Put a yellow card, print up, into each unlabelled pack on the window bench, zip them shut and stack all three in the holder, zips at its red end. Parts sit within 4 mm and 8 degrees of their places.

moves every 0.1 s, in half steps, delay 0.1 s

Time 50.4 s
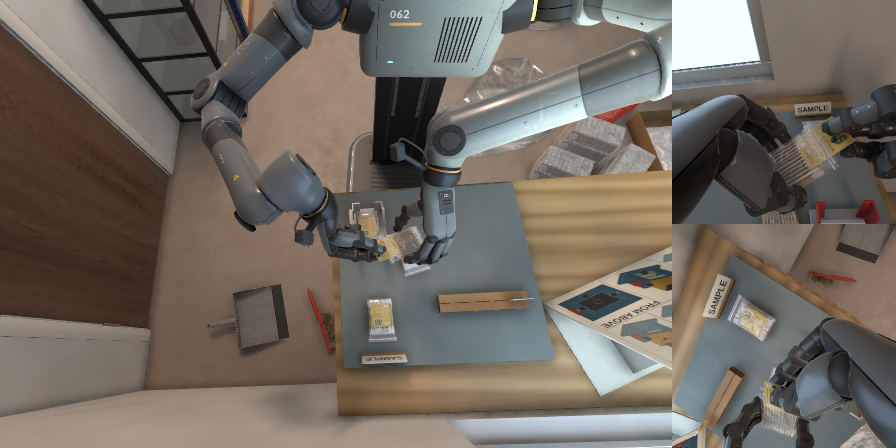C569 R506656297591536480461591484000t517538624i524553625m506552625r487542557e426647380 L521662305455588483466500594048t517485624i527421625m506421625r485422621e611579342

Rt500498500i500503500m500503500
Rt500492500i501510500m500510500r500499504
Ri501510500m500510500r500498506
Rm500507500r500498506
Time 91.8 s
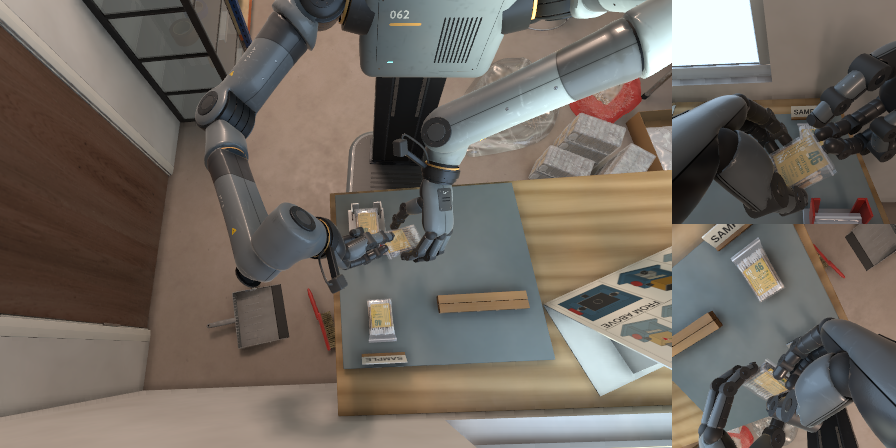C569 R510652301587534535469594484018t517529623i525564625m506562624r487540566e435638363 L519663306448583479465502594048t517487624i526423624m506423625r485423621e604571345

Rm500505502 L500498500
Rm500502501
Rm500501501
hold
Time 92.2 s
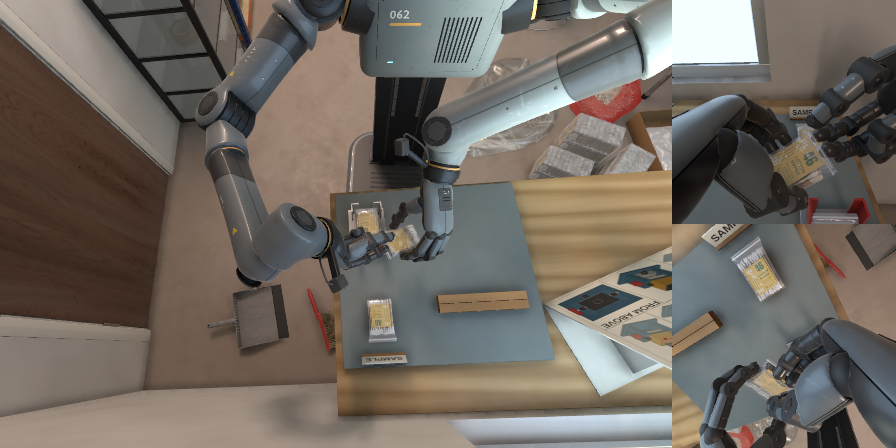C569 R510653301587534535469594484019t517529623i525564625m506566625r487540566e435638363 L519663306447582479465502594048t517487624i526423624m506423625r485423621e604571345

hold
Rm500500499 Lt502481497m500507498r499492501
hold
Li499510499r499492500
Lr499492500
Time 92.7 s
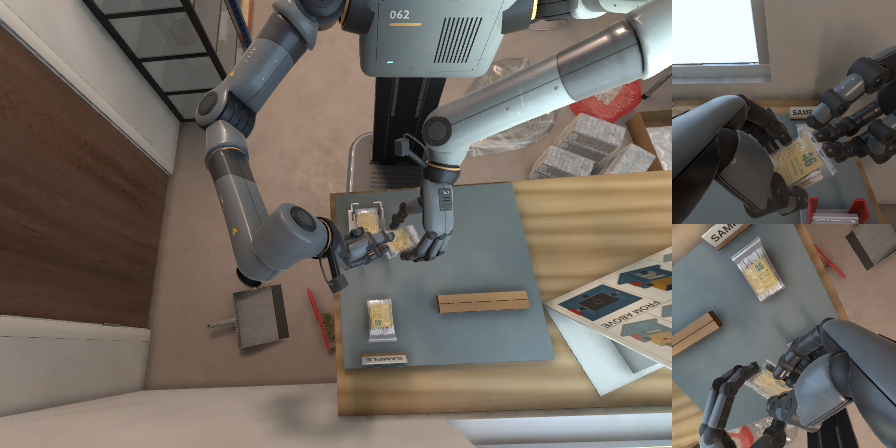C569 R510653301587534535469594484019t517529623i525564625m506565624r487540566e435638363 L519663306447582479465502594048t517487624i526423624m506423624r484416622e604571345

Lr499492500
Rm500499500 Lr499492500
Lr499492499
hold
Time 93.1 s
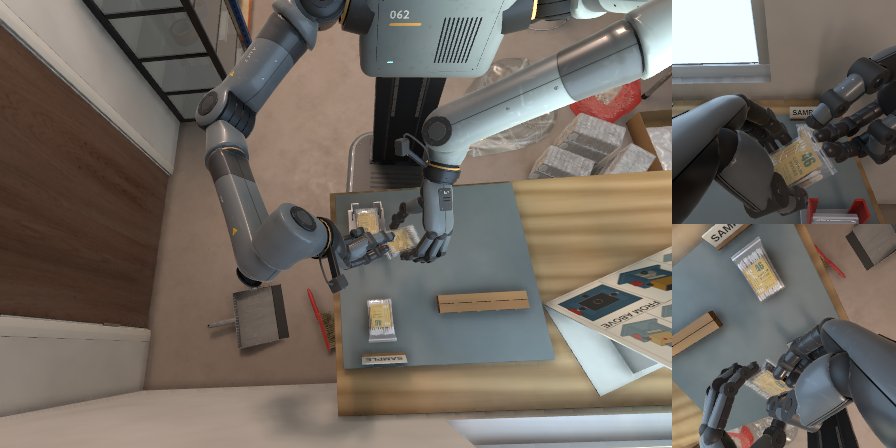C569 R510653301587534535469594484019t517529623i525564625m506565624r487540566e435638364 L519663306447582479465502594048t517487623i526422625m506423624r483406622e604571345

hold
hold
L500500500498500500500
hold
hold
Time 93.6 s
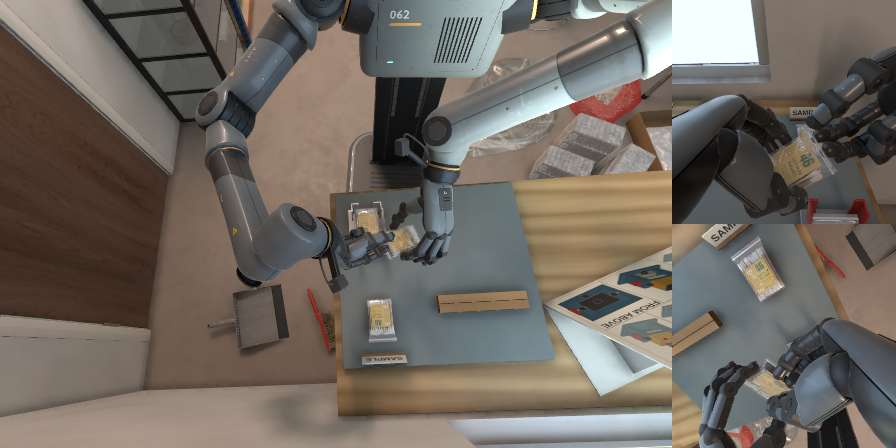C569 R510653301587534535469594484019t517529623i525564625m506565624r487540566e435638364 L519663306447582478465503594048t517487623i526422625m506422624r483402621e604571345

L500500500498500500500
hold
hold
hold
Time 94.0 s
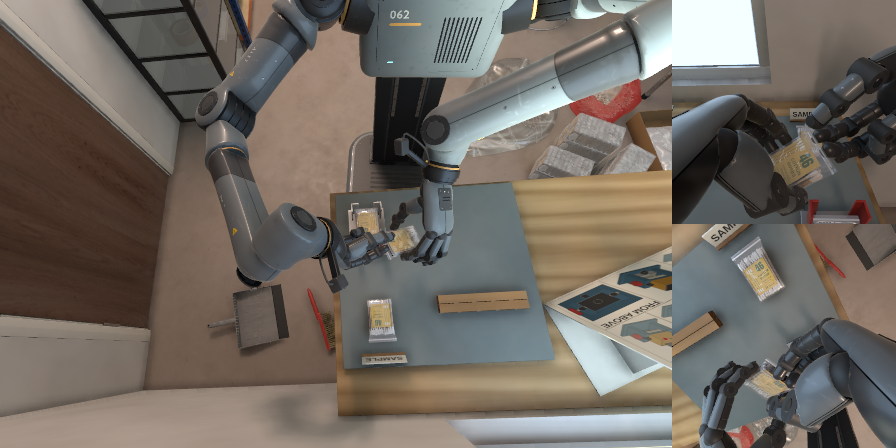C569 R510653301587534535469594484019t517529623i525564625m506565624r487540566e435638364 L519663306448582477465504594048t517487623i526422625m506422624r483402621e604571345

hold
hold
hold
hold
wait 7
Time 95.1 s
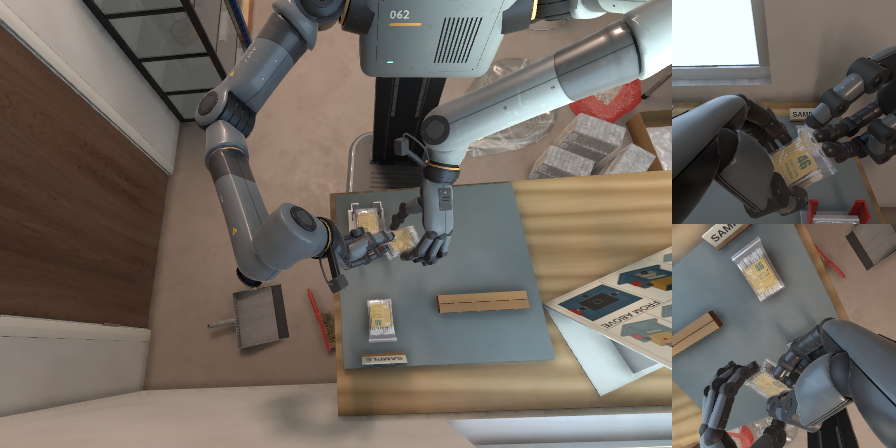C569 R510653301587534535469594484019t517529623i525564625m506565624r487540566e435638364 L519663306448582477465504594048t517487623i526422625m506422624r483402621e604571345

hold
hold
hold
hold
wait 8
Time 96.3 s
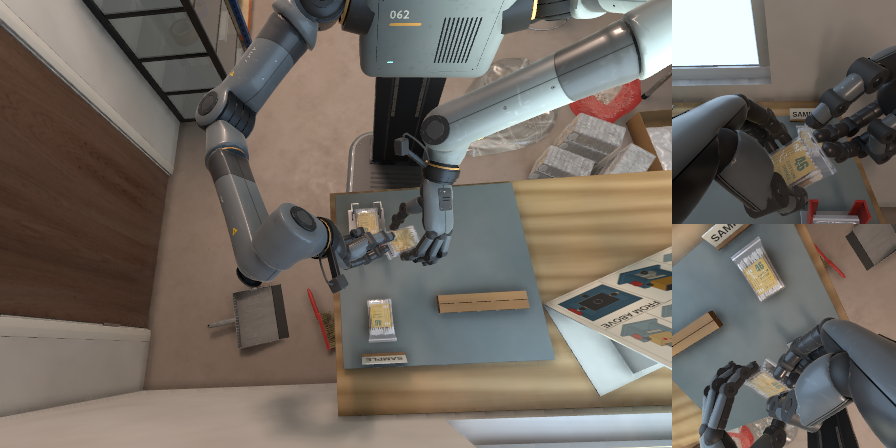C569 R510653301587534535469594484019t517529623i525564625m506565624r487540566e435638364 L519663306448582477465504594048t517487623i526422625m506422624r483402621e604571345

hold
hold
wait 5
R493498497501500496500 L500494500504500489500e488486508
R483498493504500491500 L500490500508500477500
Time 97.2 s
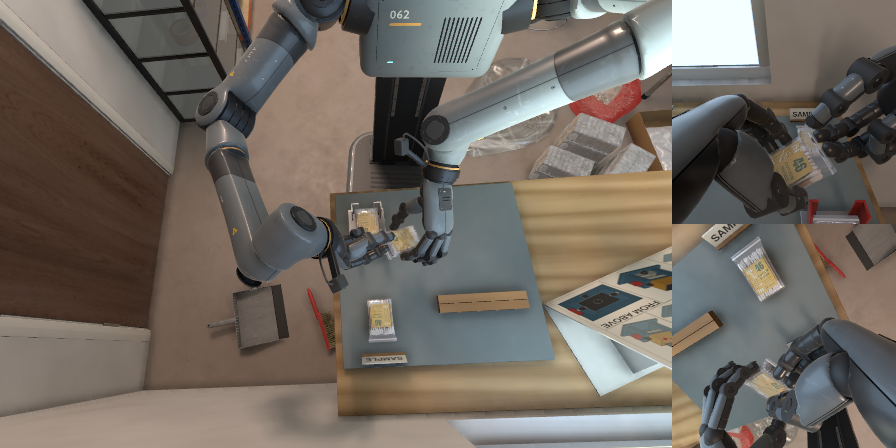C569 R510653301587534535470594484019t517529623i525564625m506565624r487540566e435638364 L520663306448583478465504594048t517487623i526422625m506422624r483402621e604571345

R477508492507500483500 L498486500511500472500
R481520492511500476500 L498486498511500472500
R489530494511500472500 L496486497511500472500
R496532497511500474500 L498488498511500474500
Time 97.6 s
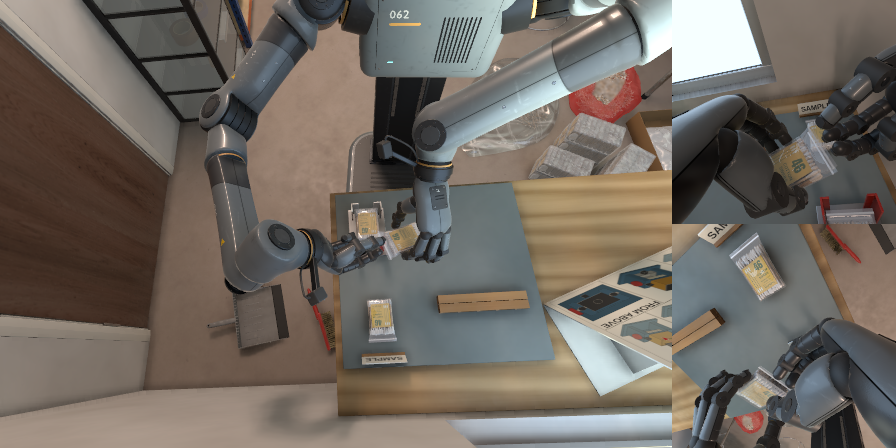C569 R506655299591519536484598490019t517529623i525564625m506564624r487540566e435642365 L520661306466593485466503594048t517487623i526422625m506422624r483402621e600567347

R508528501510500478500 L496488499510500478500
R517520507508500481500 L496490501508500481500
R521510508504500489500 L498494500504500489500
R517502507
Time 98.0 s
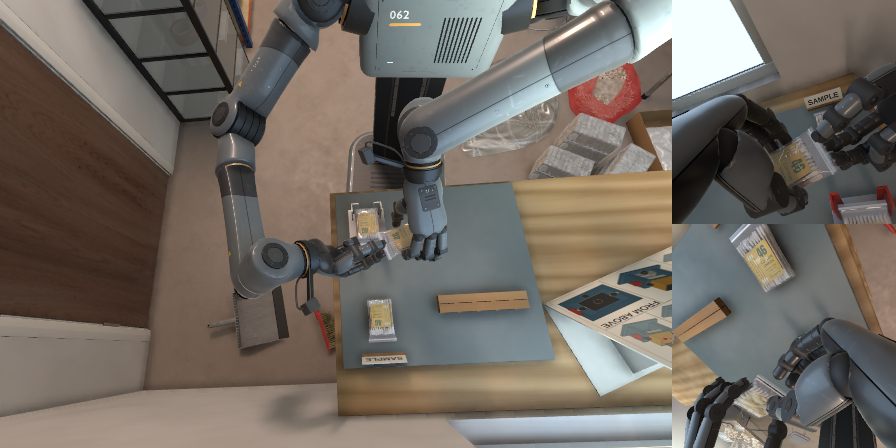C569 R508660300593502537499600497019t517529623i525564625m506564624r487540566e437649367 L520659306482598491466502594048t517487623i526422625m506422624r483402621e595566347

R511498504 L502500500
hold
hold
hold
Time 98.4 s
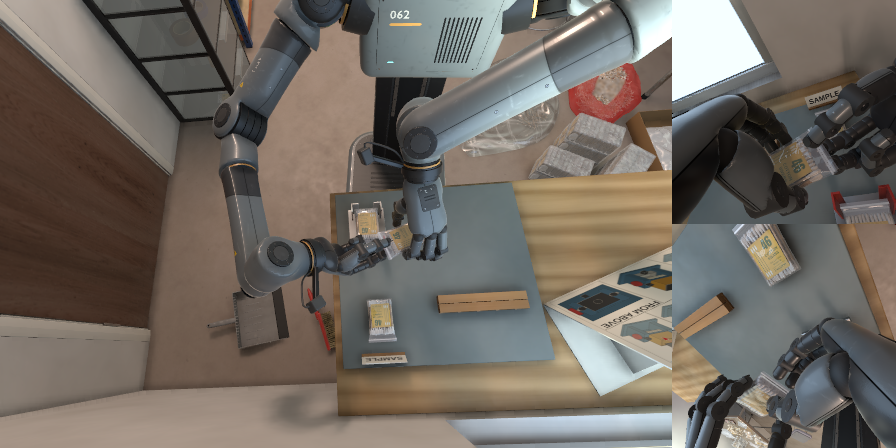C569 R510659300593501537500600497019t517529623i525564625m506564624r487540566e438650367 L520659306482598491467502594048t517487623i526422625m506422624r483402621e594566347

hold
Rt500501500i500497500m500498500
Rt500503500i500495500m500496500
Rm500496500
Rt500503500i500495500m500495500
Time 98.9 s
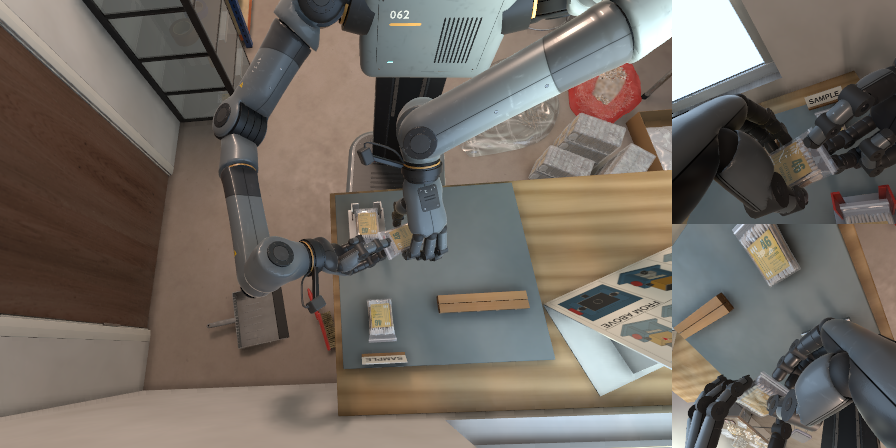C569 R510659300593501537500600497014t517531623i525561625m506562624r487540566e438650367 L520659306482598491467502594048t517487623i526422625m506422624r483402621e595566347

Rt500503500i500495500m500495500
Rt500503501i499495500m500501500
Rt500503501i500500499m500502500
Rt500504500
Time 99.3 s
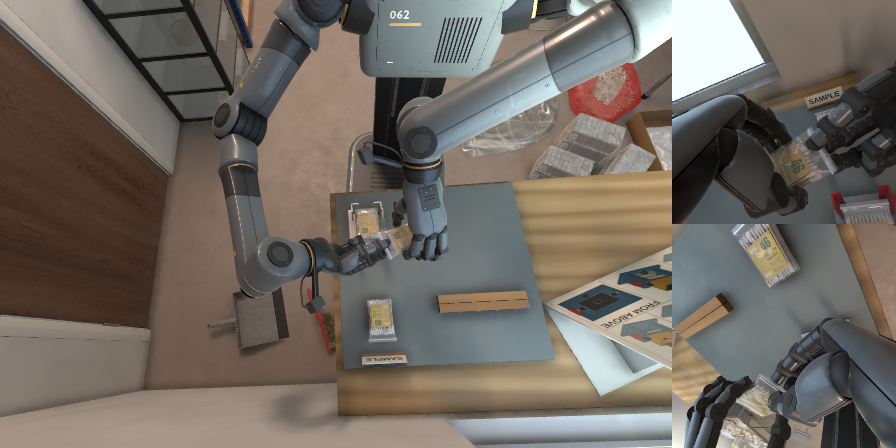C569 R510659300593501537500600497008t517534624i524557625m506560625r487540566e438650367 L520659306482598491467502594048t517487623i526422625m506422624r483402621e595566347

Rt500506500i500501500
Rt500506500
Rt500502499i500499499m500498499
Rt500505497i500496498m500496498r500500499
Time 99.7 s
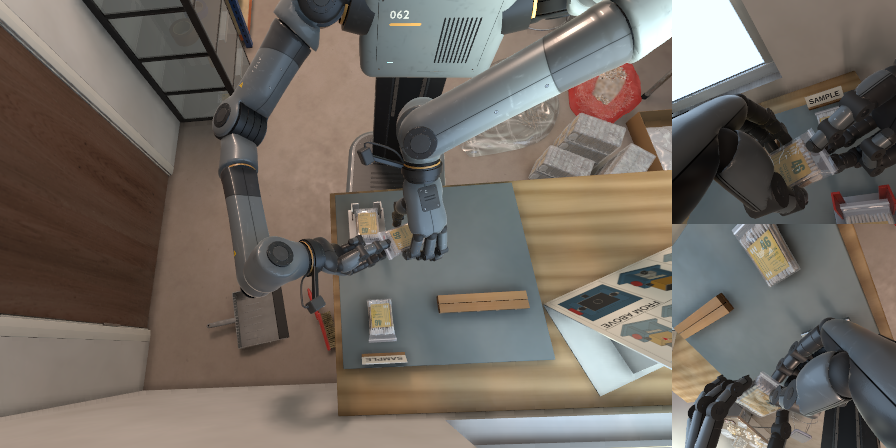C569 R510659300593501537500600497005t517539624i525559625m506561625r487540566e438650367 L520659306482598491466502594048t517487623i526422625m506422624r483402621e595566347

Rr500500497
Rt500506498i500496499m500496499
Rr500500497
Rt501506499
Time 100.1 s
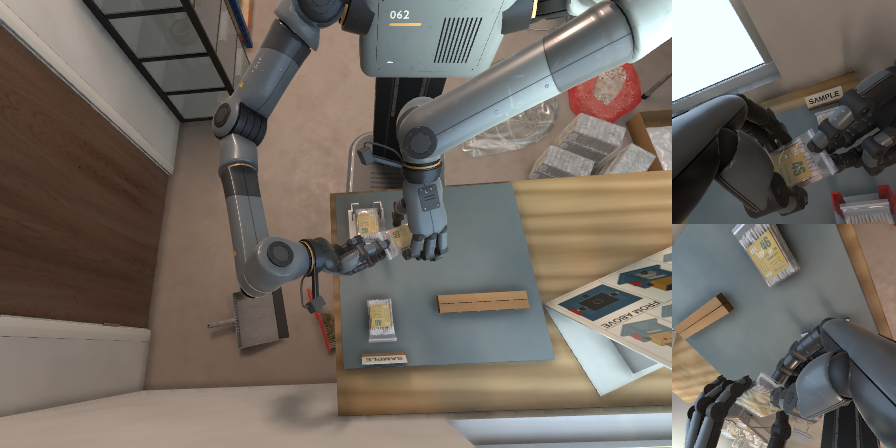C569 R510659300593501537500600497003t517539623i524557624m506559624r487540563e438650367 L520659306482598491467502594048t517486623i526422625m506422624r483402621e595566347

Rr500501498
Rt501508498i500496499r500501498
hold
Rt501509496i500495498m500495498r500501498
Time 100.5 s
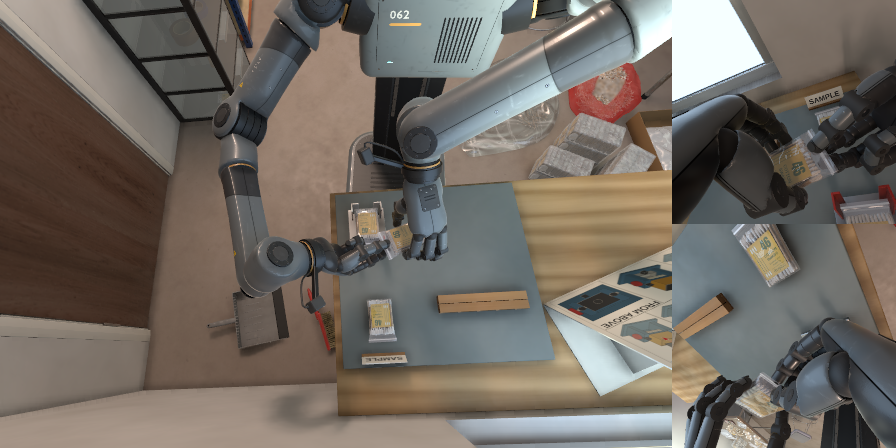C569 R510659300593502537500600497002t517540623i524557624m506559624r487541561e438650367 L520659306482598491467502594048t517486623i526422625m506422624r483402621e595566347

hold
Rt502511496i499494498m500494498r500501497
hold
Ri499494498
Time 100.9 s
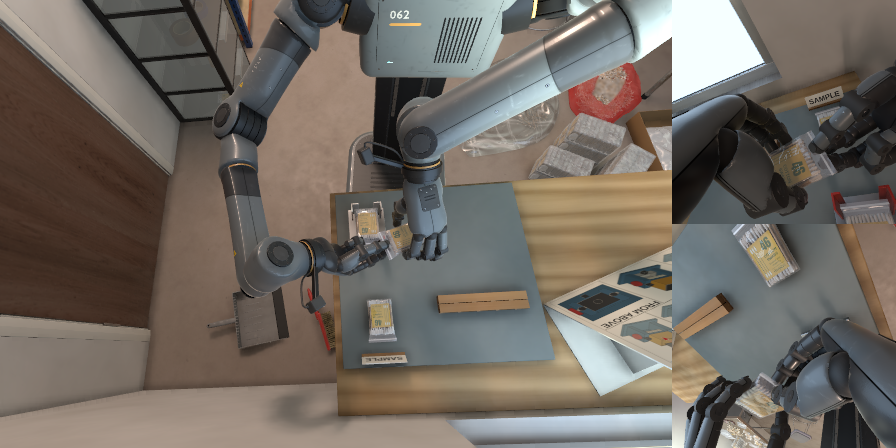C569 R510659300593502537500600497000t517541622i524556624m506558624r487542558e438650367 L520659306482598491467502594048t517486623i526422625m506422624r483402621e595566347

Rt502511496m500494497
Rt502512495i499493497
Rt502513495i499492497m500493497
Rt502514495
hold
Rt502515494i499491497r500500499
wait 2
Rt502511496i499494497m500495498
Rt500503499i500498499m500499499
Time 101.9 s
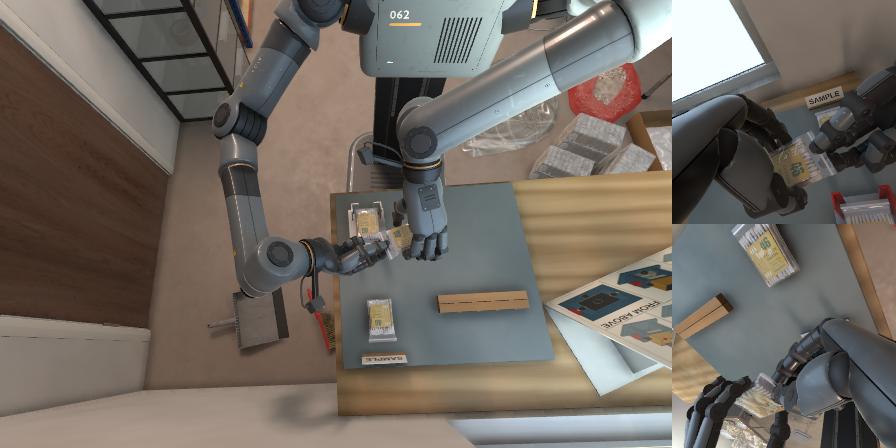C569 R509659300593502537500600497000t517542623i524556624m506557623r486542557e438650367 L520659306482598491467502594048t516486623i526422625m506422624r483402621e595566347

Rt500499500i500501500m500501500
Rt500499500i500501500m500502500
Rt500498500i500502500m500502500
Rt500498500i500502500m500503500
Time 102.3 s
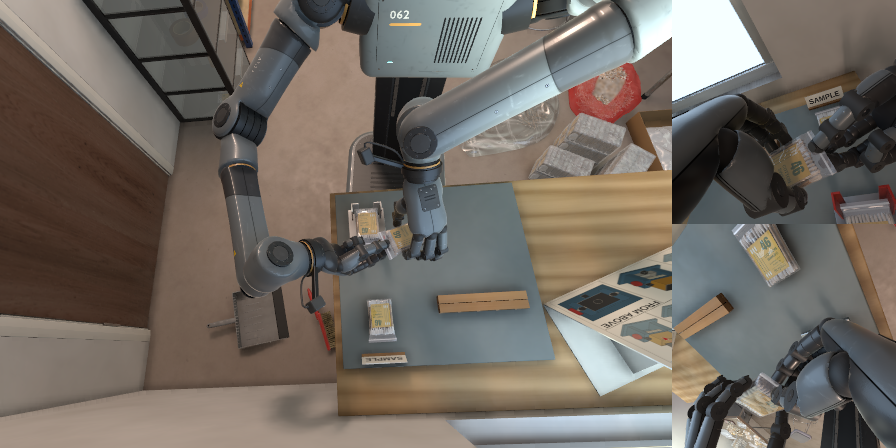C569 R510659300593501537500600497002t517540623i524558624m506559623r486542557e438650367 L520659306482598491467502594048t517486623i526422625m506422624r483402621e595566347

Rt500491500i501507500m500506501r500499502
Rt500488500i501512500m500509501r500499505
Rt500489500r500498506
Ri500504501m500503501r500499506
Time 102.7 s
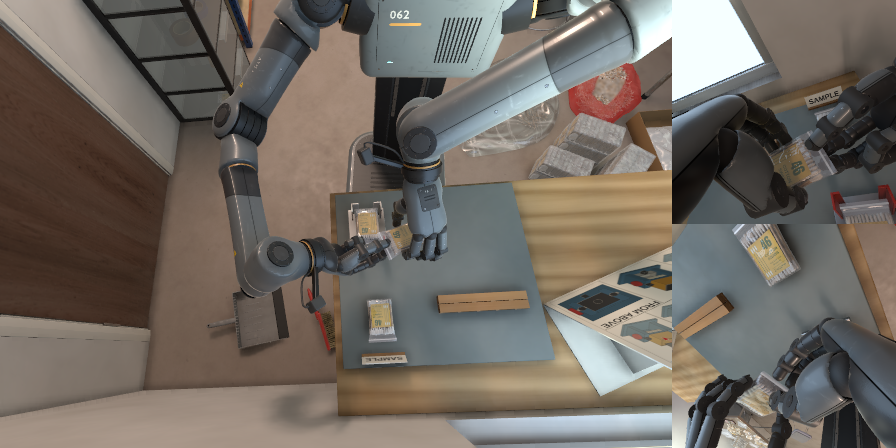C569 R510659300593501537500600497016t517533623i525565624m506565624r487541559e438650367 L520659306482598491467502594048t517486623i526422625m506422624r483402621e594566347

Rt500497501r500499505
Ri500498500
Rr500500502
hold
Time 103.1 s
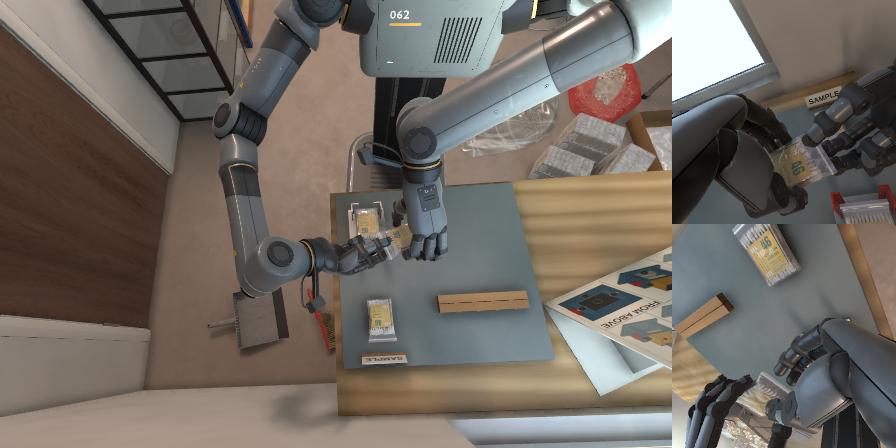C569 R510659300593501537500600497026t517526624i525568625m506568625r487540566e438650367 L520659306482598491467502594048t517486623i526422625m506422624r483402621e594566347

R498500500 L499500504500496500500
R492500499 L501500516500482500500
R487500495 L498500530500464500500e458490506
R481498492 L493502539500450500500e438494507
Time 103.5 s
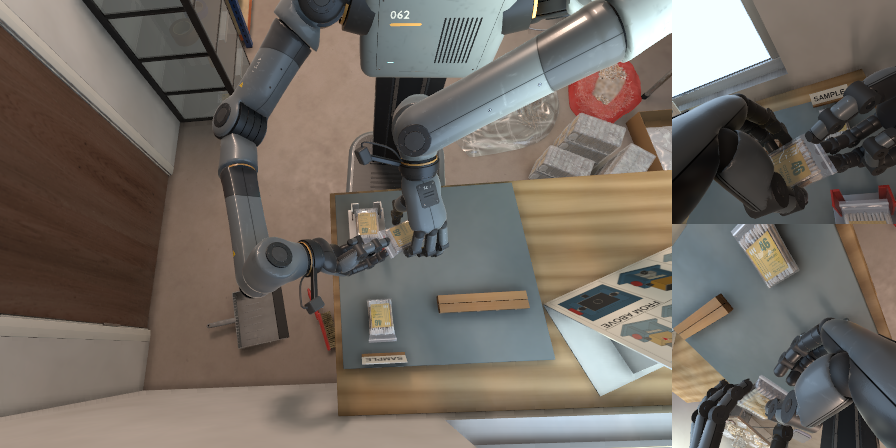C569 R508659300593501537500600497026t517526624i525568624m506568625r487540567e437649367 L520659309483598489454502589048t517486623i526422625m506422624r483402621e590565347

R475498491 L488504541500442500500e430504503
R470498488 L487506536500440500500e433514502
R468496486 L488506532500438500500e437518500
R470494486 L488506532500438500500
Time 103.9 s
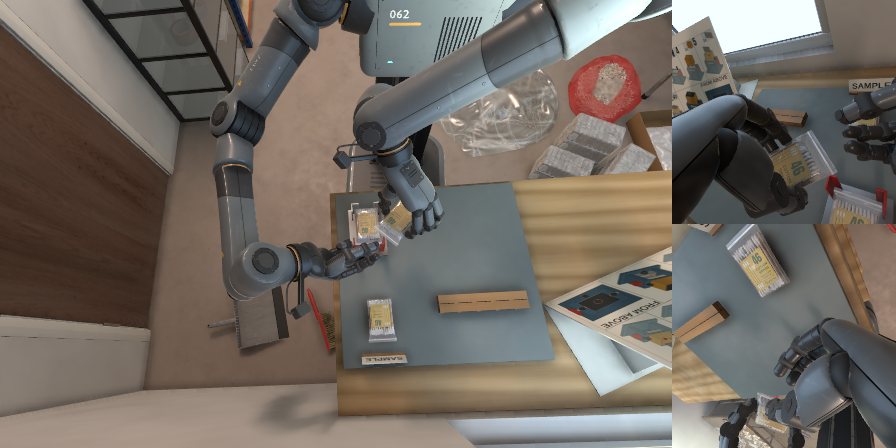C569 R503659298593501537500600497026t517526624i525568624m506568625r487540567e437648367 L518660316489598484424502565048t517486623i526422625m506422624r483402621e579566348

R472492489 L487508534500440500500
R476490489 L485510534502440500500
R481490490 L486514532502442502500
R487492492 L489522528500448502500
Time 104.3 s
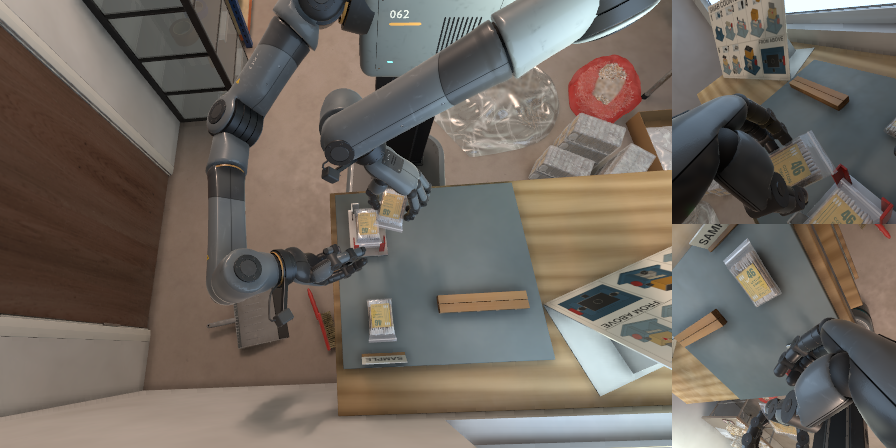C569 R497657295593501537500600497026t517526624i525568624m506568625r487540567e437646365 L515662324498598482403502524048t517486623i526422625m506422624r483402621e568572347

R491494494 L492524523500458500500
L495516513500478500500
L499504504500494500500
hold
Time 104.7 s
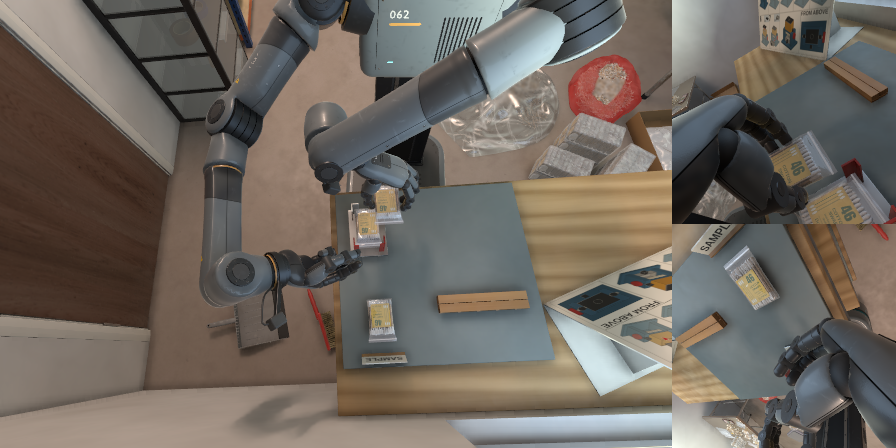C569 R495656294593501537500600497026t517526624i525568624m506568625r487540567e437644365 L514665328502598482400502499048t517486623i526422625m506422624r483402621e562578346

hold
L478506488502500500500
L456514475502498500500
L450524472500498500500
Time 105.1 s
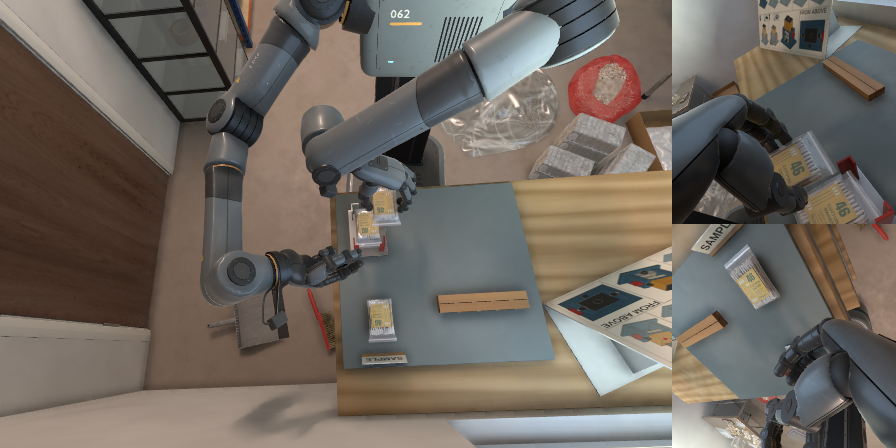C569 R496656294593501537500600497026t517526624i525568624m506568625r487540567e437644365 L511666326502598483400502499048t517486623i526422625m506422624r483402621e561580346

L460532476e466554496
L478540486e481548492
R502498500 L493542495e492540490
L500534500
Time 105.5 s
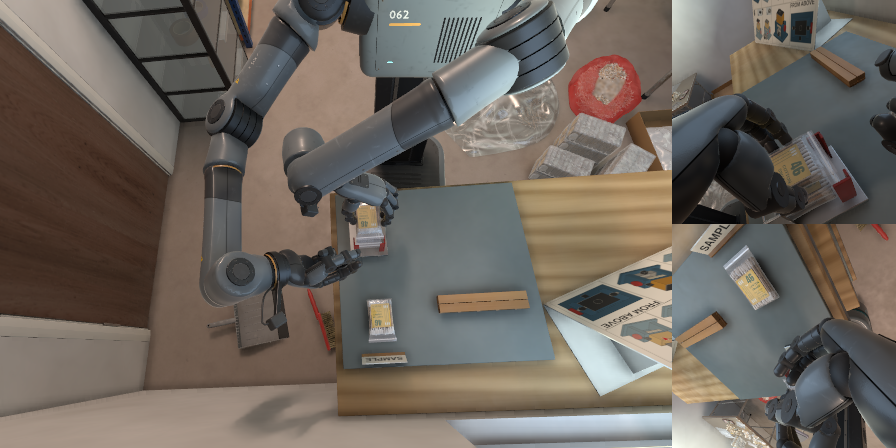C569 R496656294593501537500600497026t517526624i525568624m506568625r487540567e437645365 L504675322503598483400502498048t517486623i526422625m506422624r483402621e553592345

L500524502
L500512500
hold
hold
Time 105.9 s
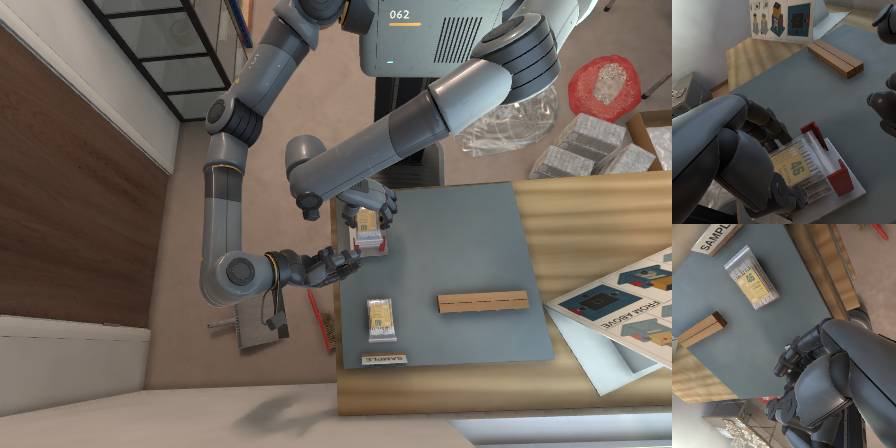C569 R495656294593501537500600497026t517526624i525568624m506568625r487540567e437645365 L504678322502598482400502498048t517486623i526422625m506422624r483402621e553594345

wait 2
Lt501486498i499508499m500506499r500499500
Lt500495500i500503500m500502500r500499500
Lt500501500i500499500m500499500
Lt500501500i500499500m500499500r500499500
Lt500501500i500498500m500498500r500498500
Lt500502500i500498500m500498500r500497500
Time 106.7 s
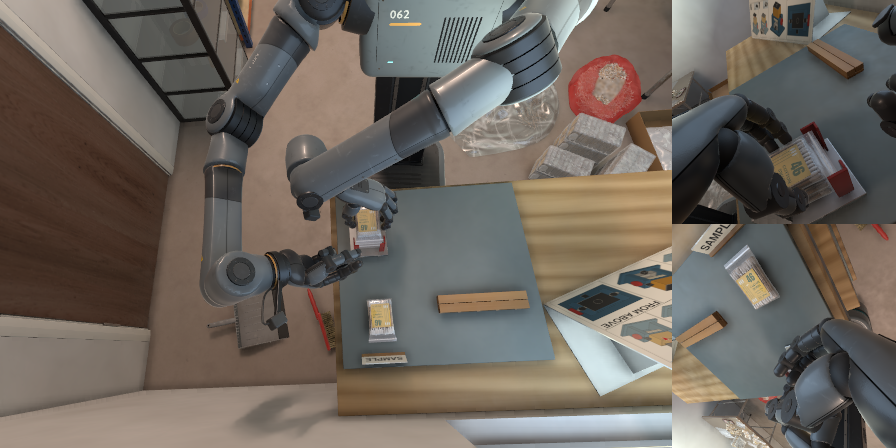C569 R496656294593501537500600497026t517526624i525568624m506568625r487540567e437645365 L504678322502598482400502498051t517489623i527421625m506421625r483401621e553594345

Lt500505500i501494500m500494500r499494500
Lt500510500i501489500m500489500r499494500
Lt500511500i501488500m500487500
hold
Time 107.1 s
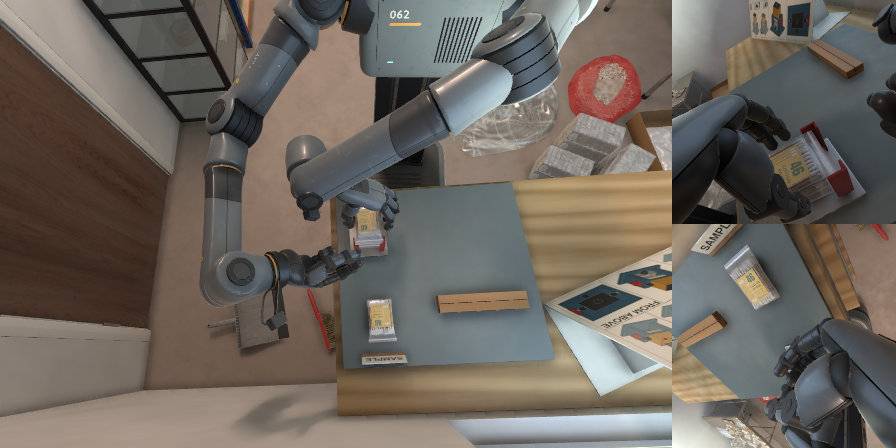C569 R496656294593501537500600497026t517526624i525568624m506568625r487540567e437645365 L504678322502598482400502498068t517496624i527412625m506412625r482394621e553594345

hold
Lt500501500
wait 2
Lr500502500
Lr500503500
Lr500504500
Lr500504500
L500496500r500504500
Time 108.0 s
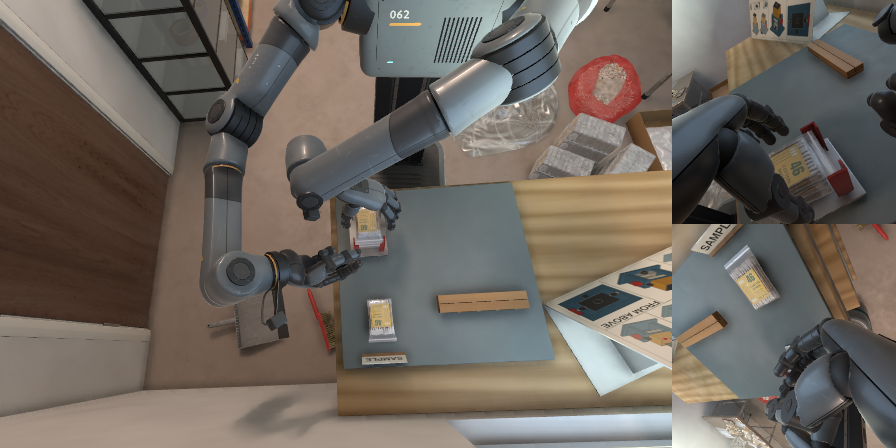C569 R496656294593501537500600497026t517526624i525568624m506568625r487540567e437645365 L504678322502598482400502498079t517501624i528406625m506405625r482397621e553594345

L500476500r500504500
L504452503500498500500r500504500
L514428515r500504500
L527418528r500504500
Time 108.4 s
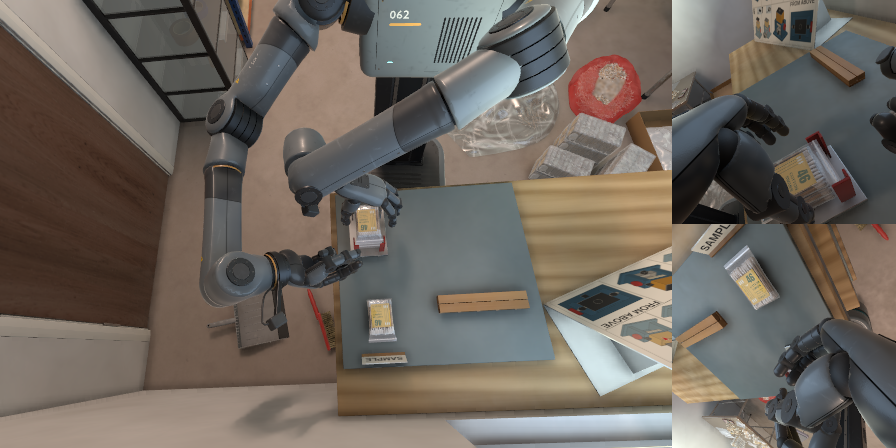C569 R495656294593501537500600497026t517526624i525568624m506568625r487540567e437645365 L504671322502598482400502497079t517501624i528406625m506405625r483402621e554591345

L540418538
L547426543r500501500e548422517
L543442541e539432522
L533462533e530458514
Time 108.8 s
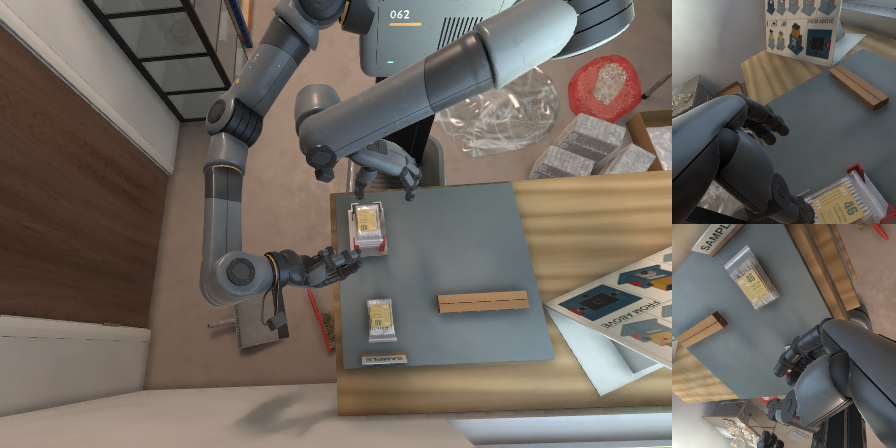C569 R496656294593501537500600497026t517526624i525568624m506568625r487540567e437644365 L513654330502598482400502498079t517501624i528406625m506405625r483405621e563577346

L517482517e517482505
hold
hold
L500500500
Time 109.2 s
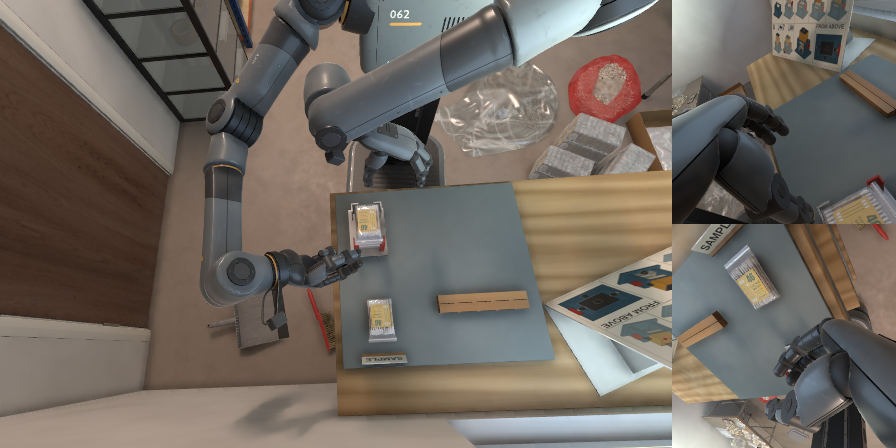C569 R496656294593501537500600497026t517526624i525568624m506568625r487540567e437644365 L516651333502598482400502498079t517501624i528406625m506405625r483405621e567571348

hold
hold
hold
hold
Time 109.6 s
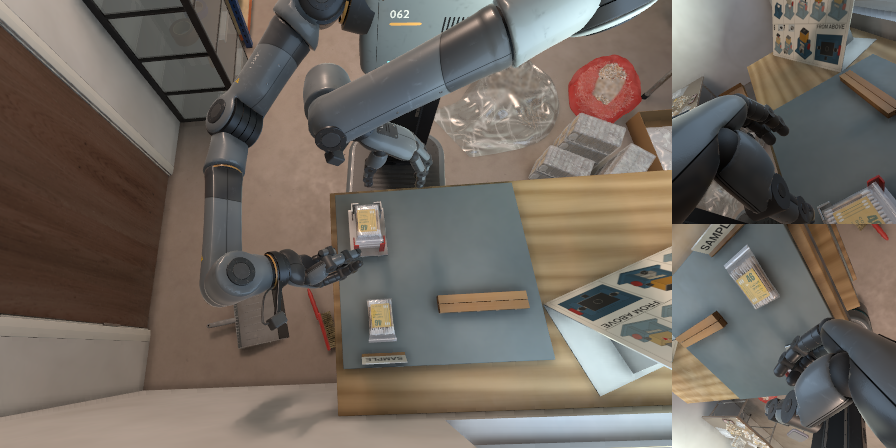C569 R496656294593501537500600497026t517526624i525568624m506568625r487540567e437644365 L516651333503598482400502498079t517501624i528406625m506405625r483405621e567571348

hold
hold
hold
hold
